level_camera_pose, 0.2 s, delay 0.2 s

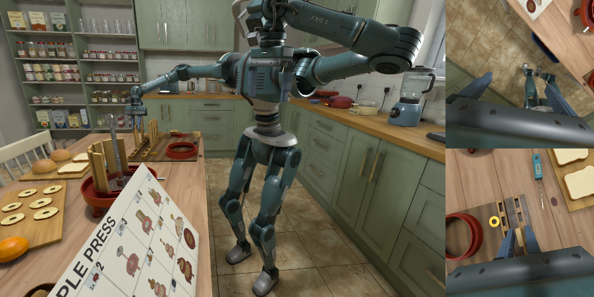R -494 334 1198, 2 89 -45, -100 0 -4, 22. L 126 71 617, 0 100 0, -58 0 81, 110. Base. Camera 490, 1 35 93, 100 -2 0
R377584549502589455400500496022 L531518404500600500442500581110 B500500500

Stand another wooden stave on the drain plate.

R377584549502589455400500496000
